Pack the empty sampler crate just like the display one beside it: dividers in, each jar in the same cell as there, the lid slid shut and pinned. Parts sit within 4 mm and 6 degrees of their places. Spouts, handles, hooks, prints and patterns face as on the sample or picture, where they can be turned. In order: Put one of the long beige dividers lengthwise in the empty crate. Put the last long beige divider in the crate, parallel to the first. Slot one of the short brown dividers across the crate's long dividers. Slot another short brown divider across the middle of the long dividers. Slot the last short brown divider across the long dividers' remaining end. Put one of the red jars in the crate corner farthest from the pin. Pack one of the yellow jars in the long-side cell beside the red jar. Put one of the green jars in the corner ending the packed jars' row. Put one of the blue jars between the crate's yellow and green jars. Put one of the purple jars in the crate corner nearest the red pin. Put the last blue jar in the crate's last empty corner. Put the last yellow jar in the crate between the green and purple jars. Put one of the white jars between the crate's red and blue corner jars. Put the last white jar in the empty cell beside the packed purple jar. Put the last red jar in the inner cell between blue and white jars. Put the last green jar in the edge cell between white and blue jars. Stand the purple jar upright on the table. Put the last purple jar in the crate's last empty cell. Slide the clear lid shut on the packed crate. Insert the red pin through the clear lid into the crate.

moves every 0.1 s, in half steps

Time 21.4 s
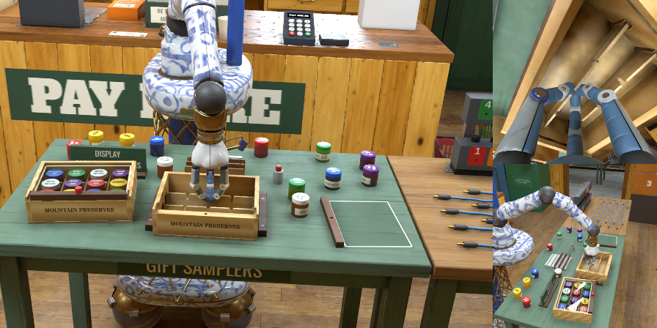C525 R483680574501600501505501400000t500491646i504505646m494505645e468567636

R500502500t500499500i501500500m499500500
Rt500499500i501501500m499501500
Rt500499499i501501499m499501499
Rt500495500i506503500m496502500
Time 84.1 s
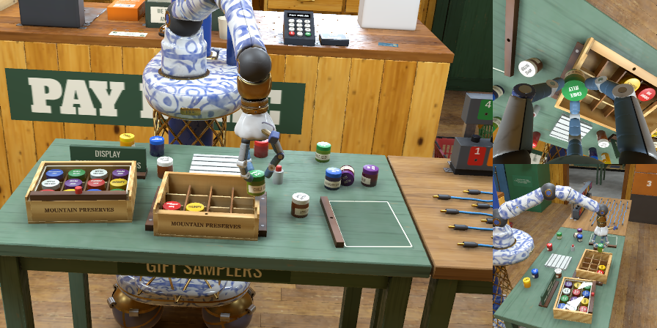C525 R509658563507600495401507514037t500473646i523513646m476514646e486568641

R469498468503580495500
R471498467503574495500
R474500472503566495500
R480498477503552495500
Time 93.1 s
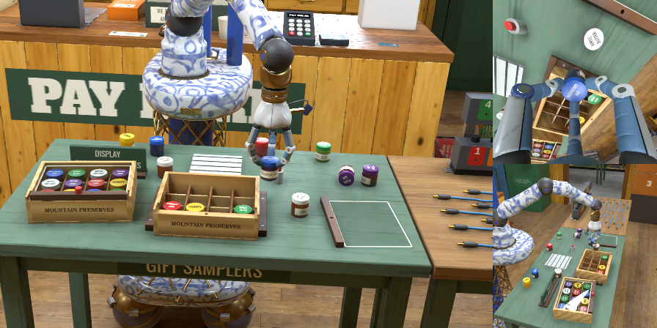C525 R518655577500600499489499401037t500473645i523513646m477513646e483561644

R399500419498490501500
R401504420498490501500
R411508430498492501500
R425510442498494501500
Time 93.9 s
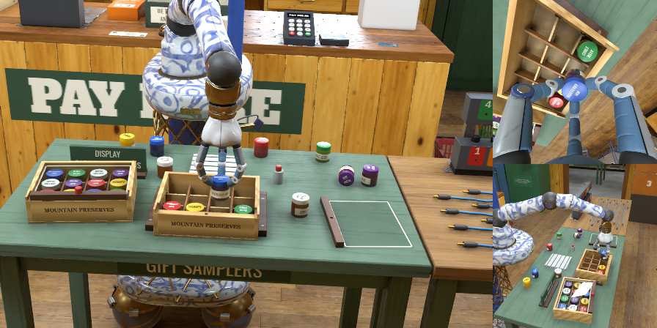C525 R490658555500600498498498400037t500473645i523513646m477513646e470575633

hold
hold
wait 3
R500500500
R500504500
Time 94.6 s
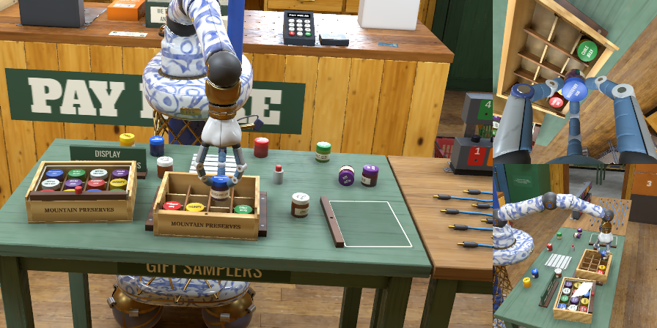C525 R490658554500600497497497400037t500473645i523513646m477513646e470576633

R500516500
R502530499
R502546499
R500554500
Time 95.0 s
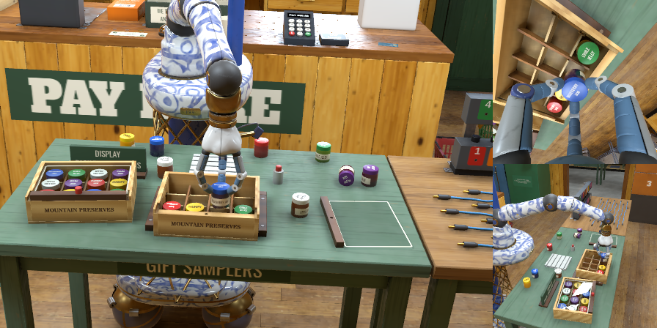C525 R490664554500600497497497400037t500473645i523513646m477513646e471579631

R498554501
R498548501
R500536500
R501526502t500508497i489493495m511493495
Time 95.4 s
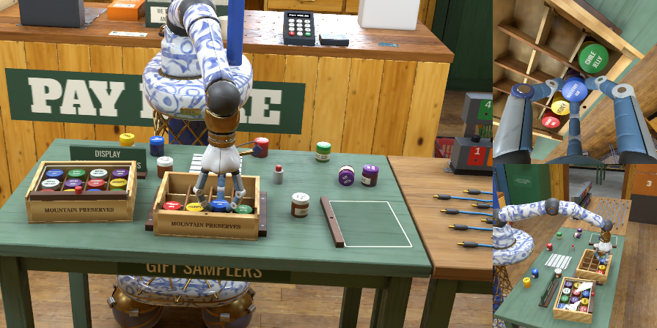C525 R490675554500600498497498400037t500473645i523513646m477513646e471584630

R500514500t500503499i496498499m504498499
R500506500t500499500i501500500m500501500
Rt500499500i501501500m499501500
Rt500498500i501501500m499501500
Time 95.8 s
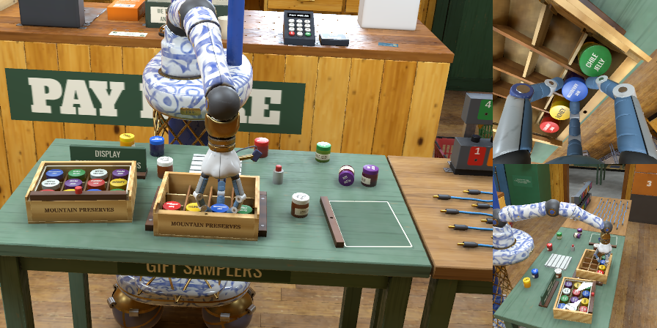C525 R490677554500600497497497400041t500471646i525514646m476514646e471585630

Rt500498500i501501500m498500500
hold
Rt500501500
R500492500t500501500i501501500m499501500
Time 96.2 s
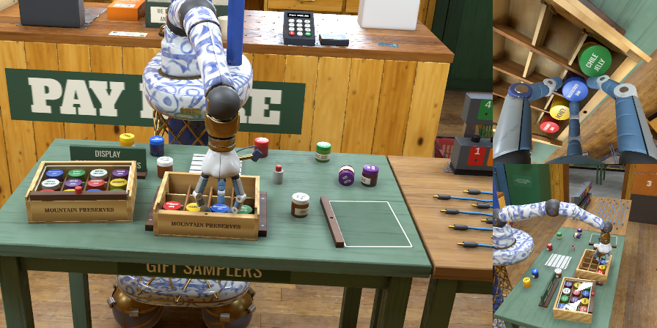C525 R490676554500600497497497400043t500470646i526515646m474514646e471585630

R500480500t500497501i503502500m497503500
R501462502500498500500i504502500
R503452503500496500500t500496500
R509464508500486500500t500498500
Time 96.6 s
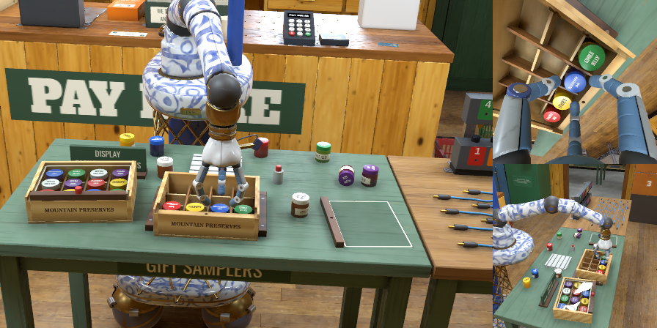C525 R490669555500600497500497400051t500467646i529517647m471517646e471581631

R516480512500474500500
R528492521500458500500
R539496530499442498500
R548500537499428498500
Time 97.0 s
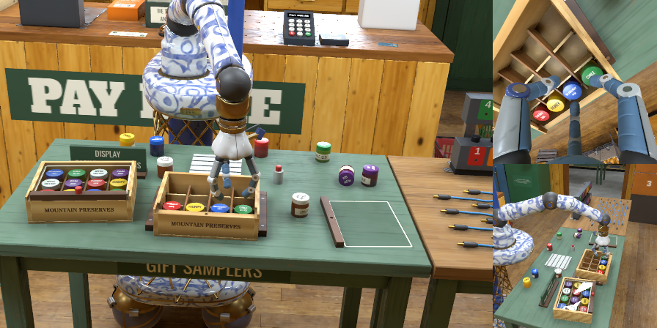C525 R497667560501600497534497406052t500466646i530517647m471517646e472576633

R551498541500422500500
R553498542500420500500e501480508
R555500541500420500500
R553500540499420498500
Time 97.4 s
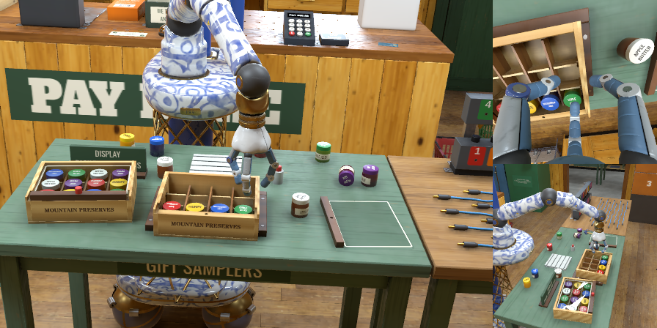C525 R508667568502600497581497441052t500466646i530517647m471517646e472571635

R553498540499420498500
R553498542500420500500
R553500542498420501500
R553500542500420500500
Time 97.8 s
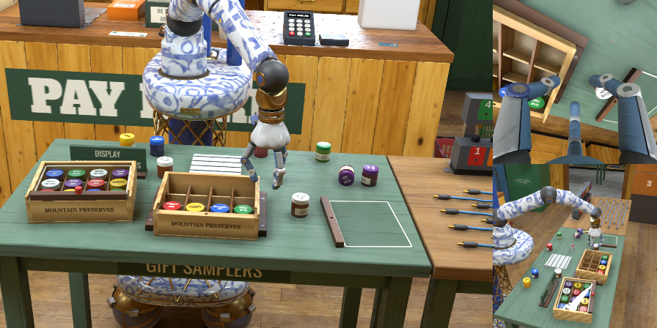C525 R518667576503600498599497488052t500466646i530517647m471517646e474569636

R553498540499418498500
R553500540499418498500
R554500539498420501500
R555500541498420501500
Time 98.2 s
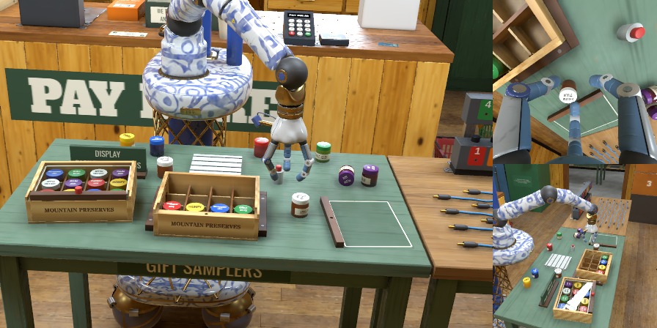C525 R531667585503600499585498553052t500466646i530517647m471517646e477569637

R553500542500420500500
R553498542500420500500
R553498540500420500500
R553498540498420501500
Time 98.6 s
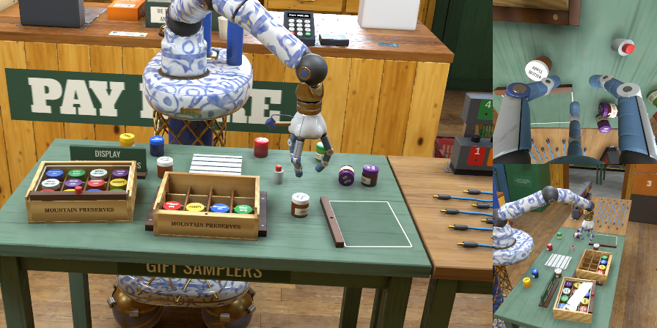C525 R541667593503600501548498588052t500466646i530517647m471517646e481571637

R553500540498420501500
R553500542498420501500
R555500541500420500500
R553500540500422500500
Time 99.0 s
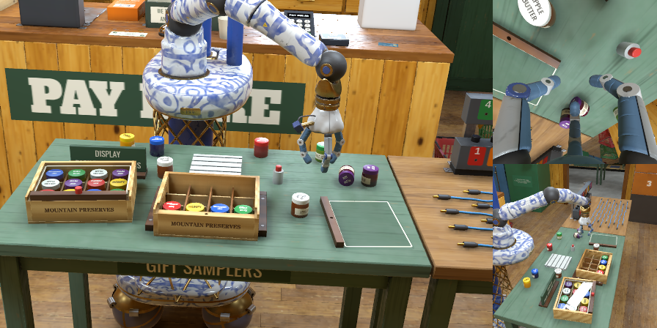C525 R554667603501600501483499599052t500466646i530517647m471517646e487574638

R549502537498426501500
R541500531497436499500
R531502526500452500500
R519502515500470500500
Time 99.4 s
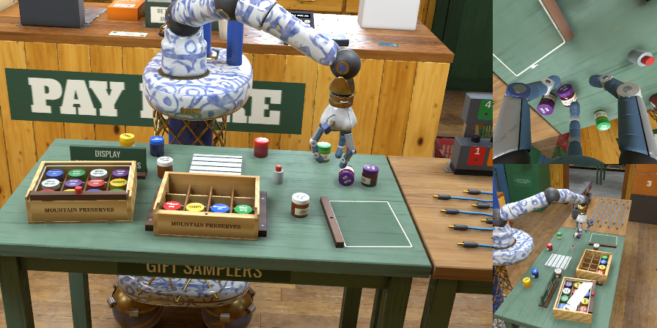C525 R562668609500600500444499583052t500466646i530517647m471517646e492577640

R511500507500484500500
hold
R501500502
hold
hold
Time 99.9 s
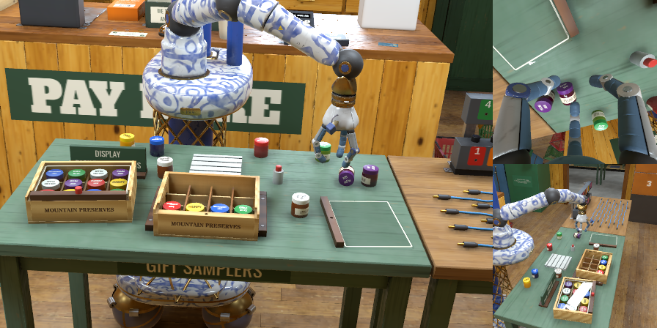C525 R563668609500600500441500581052t500466646i530517647m471517646e493578640

hold
B498504500
B495512500
B491521500
R503500501 B487527500
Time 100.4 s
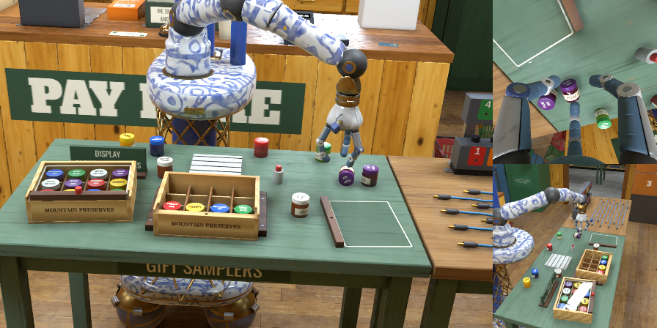C525 R566668611500600500441500581052t500466646i530517647m471517646e498578642

B485531500
B485533499
B485533499
B486529500
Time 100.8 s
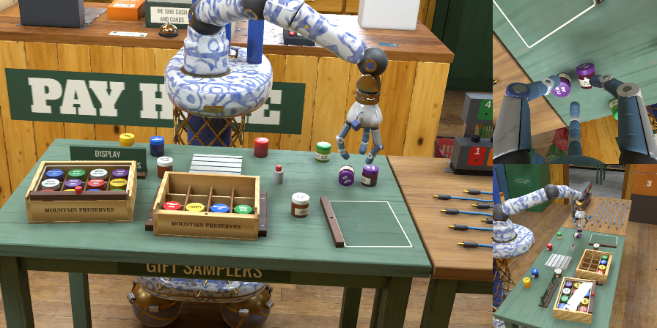C525 R581668617500600500441500581052t500466646i530517647m471517646e511577648

B489524500
B492517500
B496509500
hold
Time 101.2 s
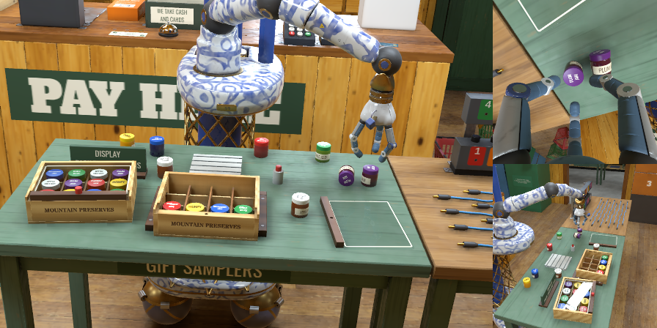C525 R589668621500600500441500581052t500466646i530517647m471517646e519578652

hold
hold
hold
hold
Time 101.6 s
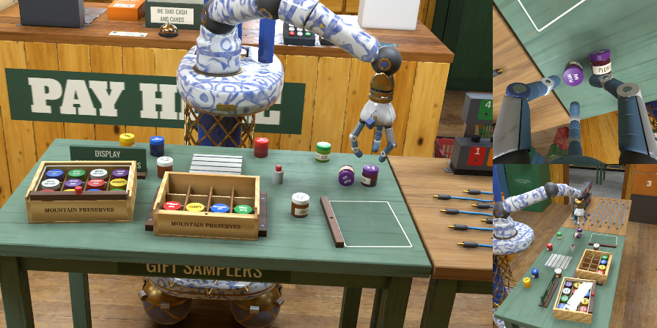C525 R589668621500600500441500581052t500466646i530517647m471517646e519577652

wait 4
R499500498
R501502496
R500508494500502500500
R502516493
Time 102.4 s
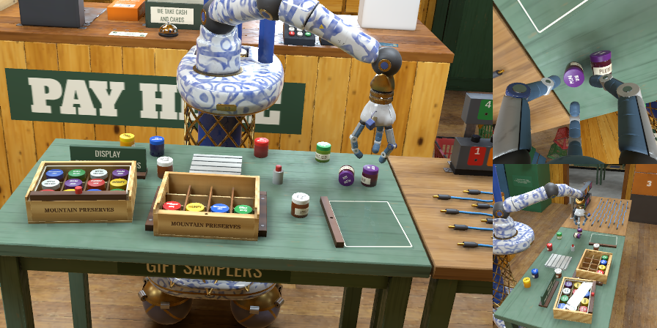C525 R589668620500600500441500581052t500466646i530517647m471517646e520578651

R501526496
R499532498
R500534500
R500532500t500502500i498499500m502499500
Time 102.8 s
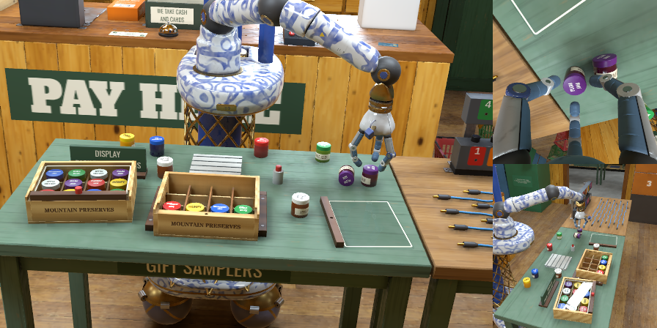C525 R589675619500600500442499581052t500466646i530517647m471517646e521582651

R500522500t500504500i496498500m504498500
R500512500t500504500i496498500
Rt500504500i496498500m504498500
Rt500501500i499500500m501499500
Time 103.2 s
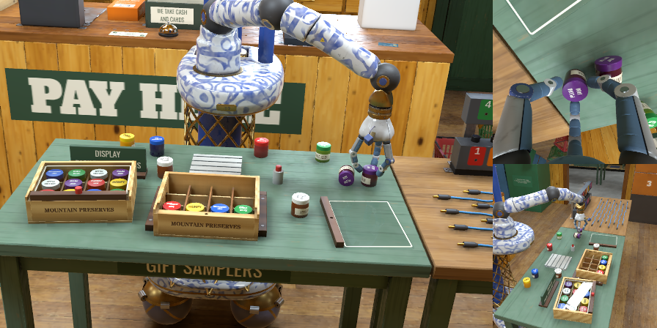C525 R589678619500600500442500581043t500471646i526515646m475515646e521584651

Rt500507498i491495497m509495497
Rt500513495i483490492m517490492
Rt500516494i479488490m521488490
R498492501i481489491m519489491
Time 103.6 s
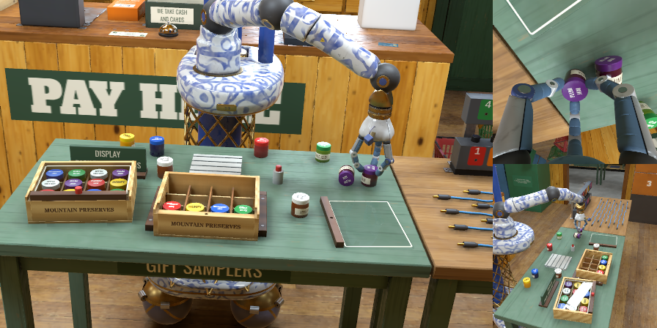C525 R589678619500600500442500581037t500473646i523513645m477513645e521584651

R498482501500502500500t500514495i482490492m518490492
R495458497500506500500t500513495i483491492m517491492
R492436494500514500500t500512495i484491493m516491493
R481420492500530500500m515492493
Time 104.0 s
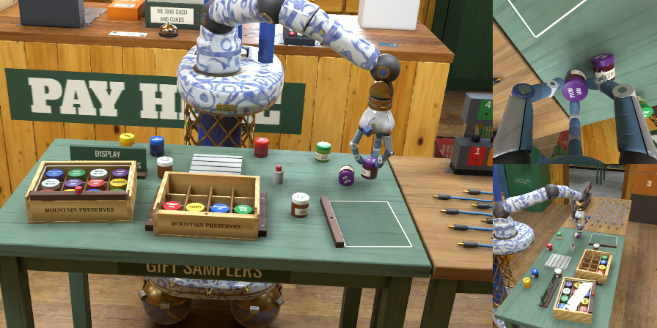C525 R588672619500600500444500583037t500473646i523513646m477513645e519579651

R469420487502546499500i485491494
R458440480502562499500t500511496m515492494
R451466478503572501500
R448484477503578501500
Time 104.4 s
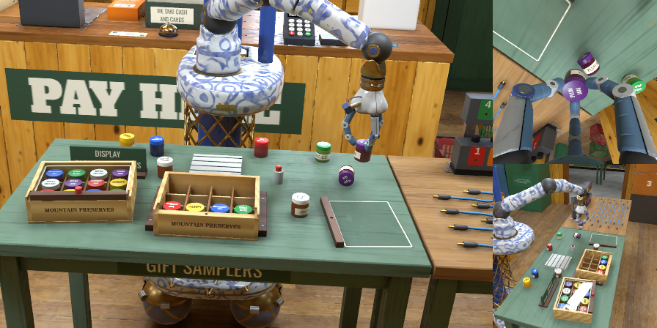C525 R580658615501600501485499599037t500473646i523513646m477513646e513569652

R448494475503580501500i485492493m514492494
R446498475504580501500i486492494
R446500475504580501500t500510496m513492494
R446498475503580501500
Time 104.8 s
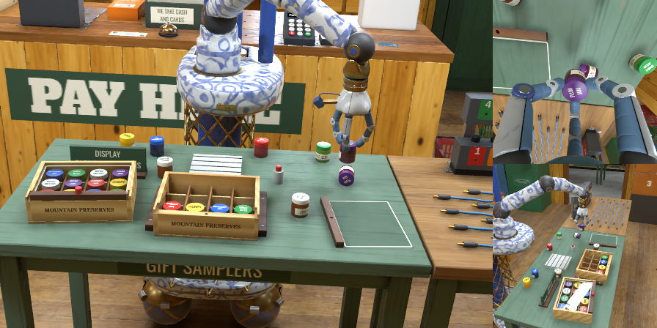C525 R569657610502600502543497590037t500473646i523513646m477513646e507564653

R446498475503580501500
R446498475505580503500e475488500
R446500475505580503500e476492497
R448500475505580503500
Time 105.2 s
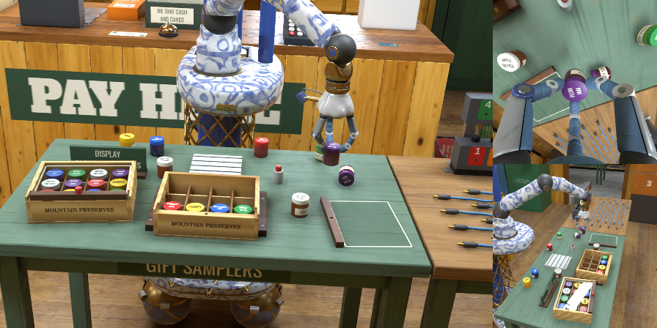C525 R557657605503600504586495551037t500473646i523513646m477513646e501561653

R447500477505580503500
R447498477505580503500
R448498475505580503500
R448498475505580503500
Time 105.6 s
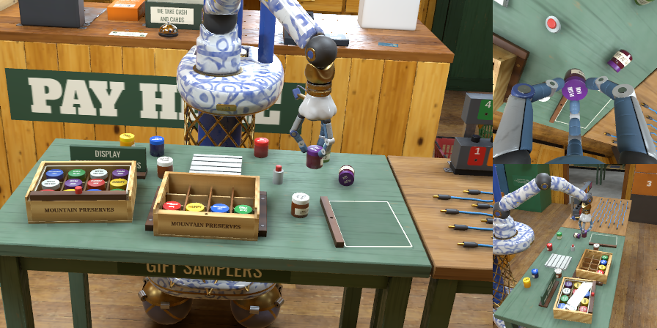C525 R546657600505600505600496494037t500473646i523514646m478512645e498558653

R446500475506580505500
R446500475506580505500t500512496i486490494
R448498477506580505500
R448498475506580505500
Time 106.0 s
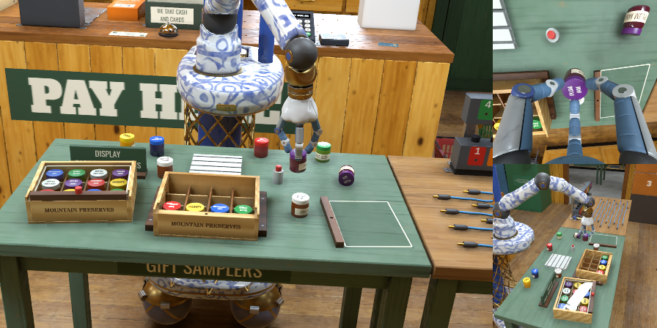C525 R535657594506600506580499440037t500473646i523514646m478512645e496557653

R446498475506580505500
R446500475506580505500t500511496i487489493m512494495
R447500477506580505500
R448498477508580504500
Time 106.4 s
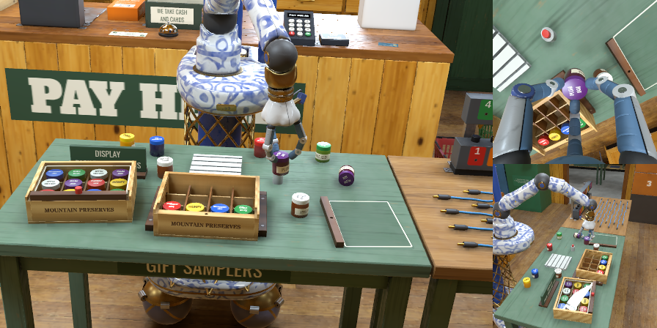C525 R524657589507600507532504406037t500473646i523514646m478513645e494558653

R446498475508580504500i488490494m511494496
R446500475508580506500
R446500475508580506500
R448500477508578506500
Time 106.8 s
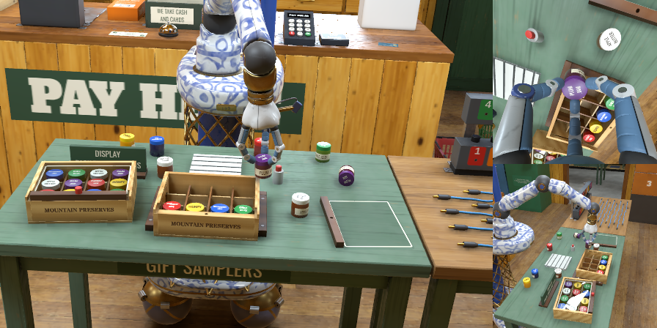C525 R513657584508599508474510404037t500473646i523514646m478513645e492560651

R451500478506572506500t500510496m510494496
R459500482506562506500
R468498485506548505500i488490494
R481498492503530501500t500511496
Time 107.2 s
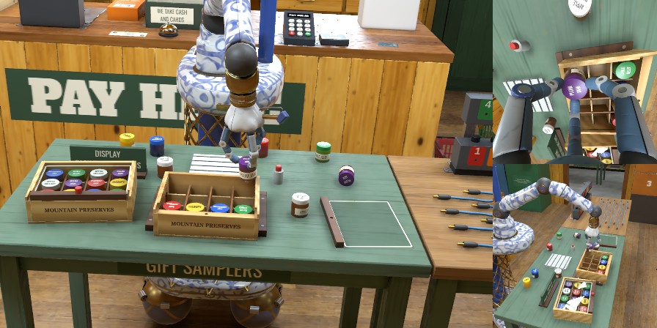C525 R504657580509599509434513426037t500473646i523513646m478513645e491563649

R490500495501514502500
R496500499501506502500
hold
R500498500
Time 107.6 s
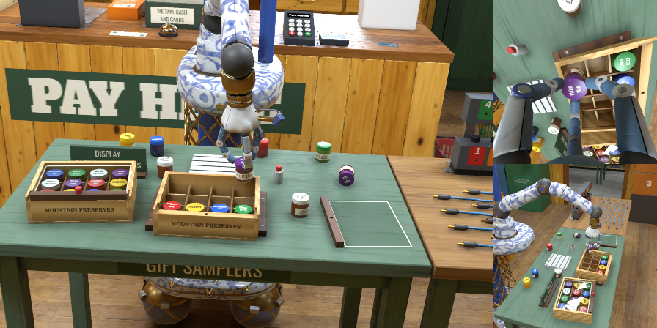C525 R502658579509599509428513431037t500473646i523513646m478513645e490564648

hold
Ri488489494
hold
hold
R500498500499498498500
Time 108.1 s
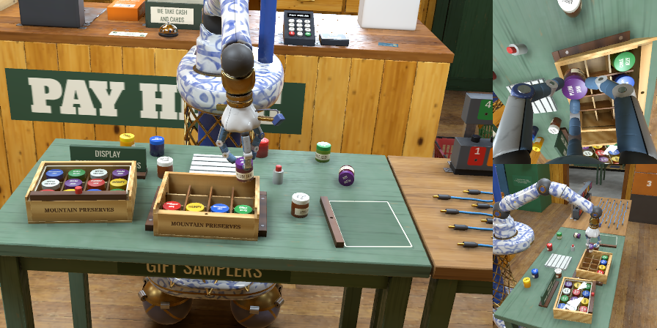C525 R502657579509599509429513431037t500472646i524513646m478513645e490564648

R500500500
R498506501499496498500
R497514499499492498500
R497530499
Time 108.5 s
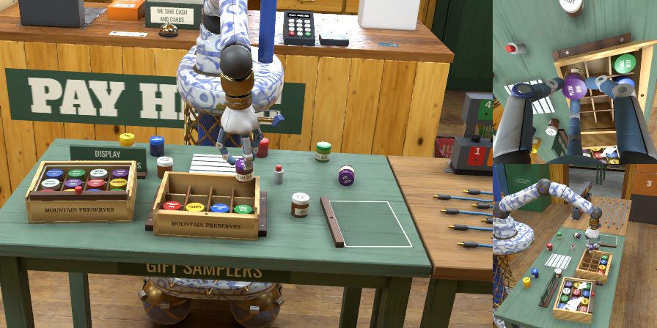C525 R502658579510599509431513429037t500472646i524513646m479513645e490565648

R500546500
R500554500
R500552500m509493496
R498542501
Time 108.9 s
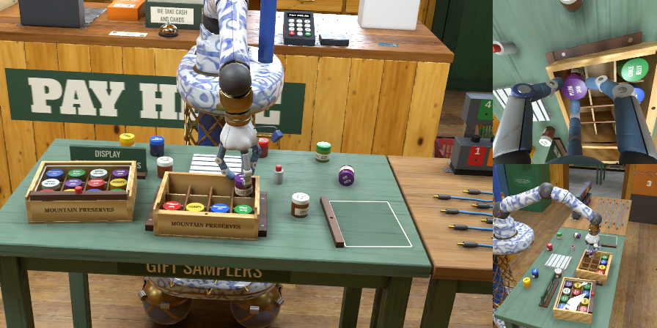C525 R502668579510599509432514428037t500472646i524513646m479512645e490570645

R500530500
R500520500
R500512500t500509497i491492496m507495498
R500506500t500503499i497497499m502499499
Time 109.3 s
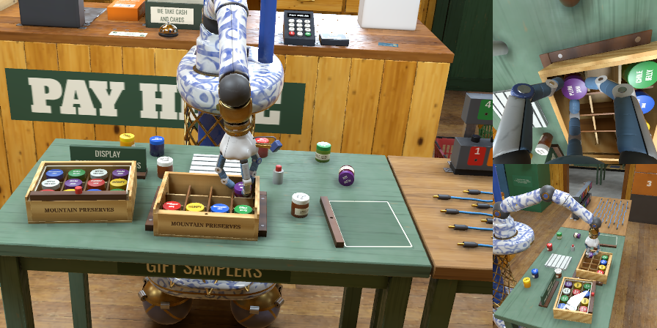C525 R502675579510599509432513428037t500472646i524513646m478512646e490573644

R500504500t500499500i501500500m500501500
Rt500499500i501501500m499501500
Rt500499500i502501500m499501500
Rt500498500i502501500m498501500
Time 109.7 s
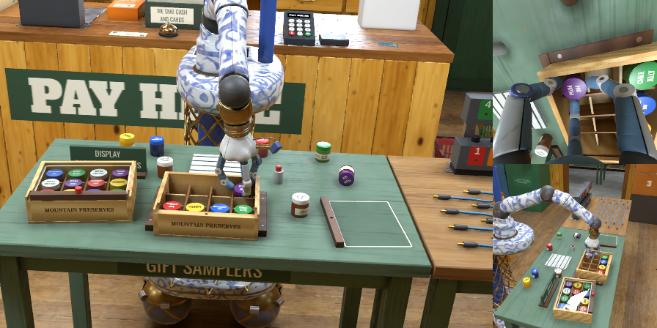C525 R502675579510599509432513428041t500470646i525514646m477513646e490573644

hold
hold
hold
hold
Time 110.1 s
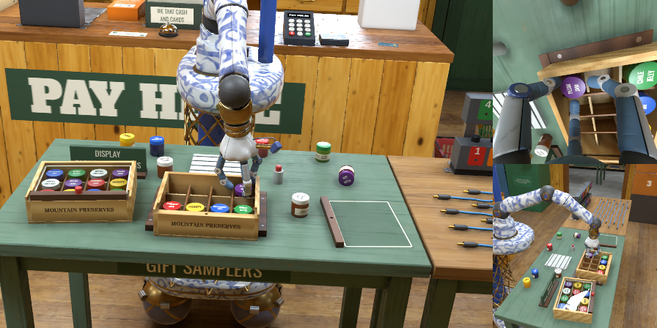C525 R502675579510599509432513428045t500468647i527515646m475514646e490573644

hold
R500490500
R500480500t500499500i502501500m498501500
R497466503m497502500
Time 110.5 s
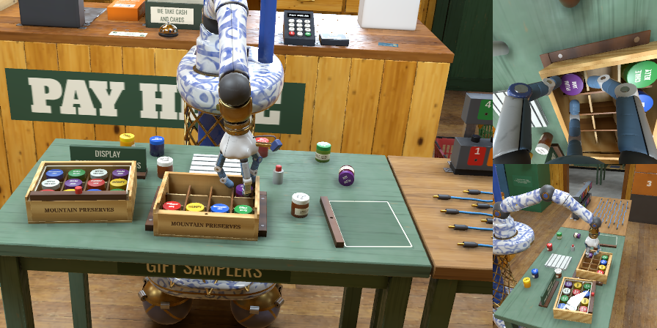C525 R502674579510599509432513428045t500468646i527515646m475514646e490572644

R494458508500502500500i502502500m496502500
R482468523501512502500t500499500m497502500
R468484539501522502500t500499500i501501500
R448496561503534503500
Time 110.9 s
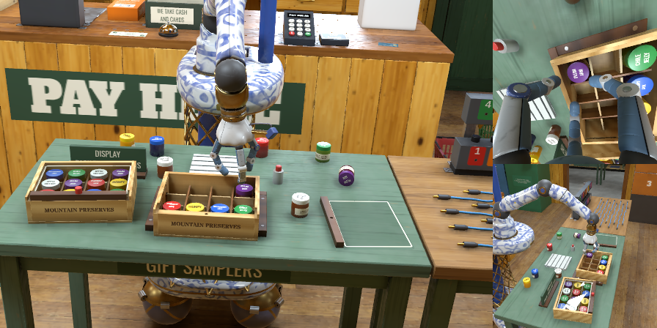C525 R498667584510599508426513434051t500466647i529517646m471516646e489563648

R431498581503544503500
R423498594504552505500
R416498600502554506500
R415498603502556508500
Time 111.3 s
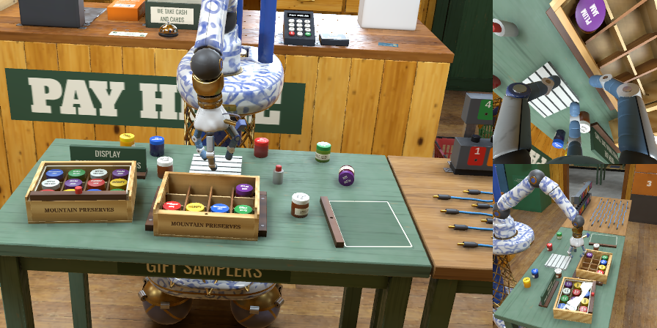C525 R483667602510599506407511464051t500466647i529517647m471517646e484549658

R415498603504556507500
R417500602504556507500
R417500602502556508500
R415500603501556508500
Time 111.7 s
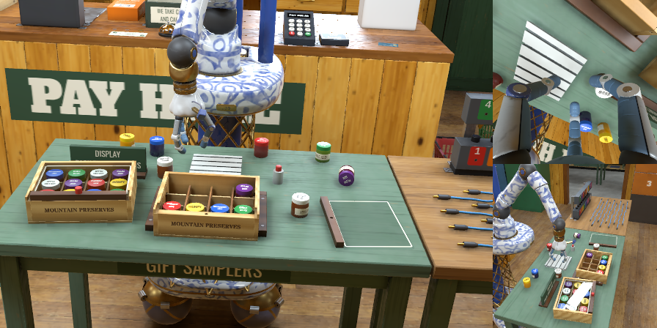C525 R467667621508600503400508500051t500466647i529517647m471517646e479540667

R417500602501556508500
R420500599502554508500
R424500591501552508500
R438502574500542506500
